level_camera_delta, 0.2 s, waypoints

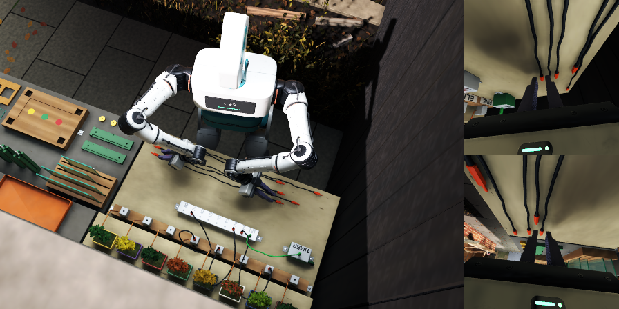R -286 1755 747, -66 70 28, -39 0 -92, 19. L 195 1756 551, 66 71 -25, 36 0 93, 19. Base. Camera 1793, 1 92 39, 100 -2 0

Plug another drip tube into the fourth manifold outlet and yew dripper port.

R490502504500500500500 L509501497500500500500 B500500500
